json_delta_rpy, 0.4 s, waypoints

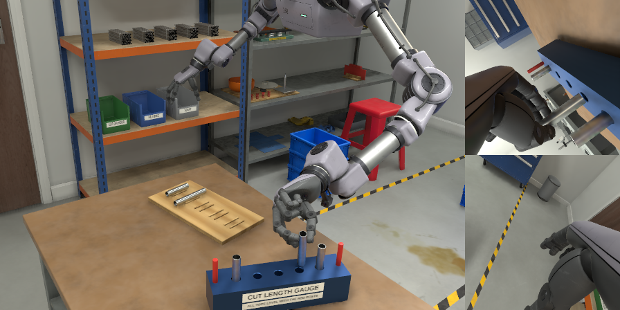R 323 -453 63, 0 0 -100, 100 0 0, 96, tips 15 -12 123, 26 105 124, 5 106 125, -16 106 122, -40 102 103. L 400 680 134, 22 95 -23, -95 26 14, 10, tips 15 -33 124, 22 -59 125, 5 -58 125, -12 -43 56, -28 -40 52. Base. Camera 789 1317 631, -33 -85 -41, -94 35 2

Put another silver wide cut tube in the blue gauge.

{"right": {"position": {"x": -0.2, "y": 0.1, "z": 0.0}}, "left": {"position": {"x": 8.6, "y": 7.5, "z": -6.7}, "rotation": {"roll": 1.0, "pitch": 0.7, "yaw": -0.5}, "grip": 0.00, "thumb": {"thumb_x": 1.0, "thumb_y": -18.0, "thumb_z": -6.0}, "index": {"index_x": -1.0, "index_y": 10.2, "index_z": -3.6}, "middle": {"middle_x": 0.0, "middle_y": 9.0, "middle_z": -4.0}, "ring": {"ring_x": 0.1, "ring_y": 0.0, "ring_z": -0.1}, "little": {"little_x": 0.0, "little_y": 0.0, "little_z": -1.0}}, "base": {"forward": -0.1, "left": -0.1, "turn_left": 0.0}}
